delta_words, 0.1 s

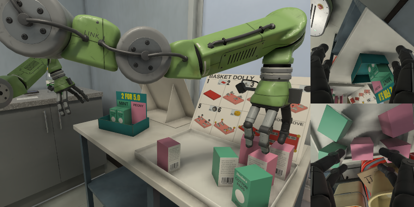R 271 190 405, 0 100 0, 83 0 56, 66, tips 18 -41 147, 18 41 147, -18 41 146, -18 -41 146. L -393 204 845, 36 93 10, 23 -19 95, 126, tips 19 74 147, 18 -74 146, -18 -74 146, -18 74 147. Base. Camera 320, 0 23 97, 100 1 0

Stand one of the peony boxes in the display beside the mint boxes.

R away 1 tipaway 0 open 1t500500500i500501500m500500500r500500500 L right 0 close 1t499500499i500500501m500500500r500500500 B500500500
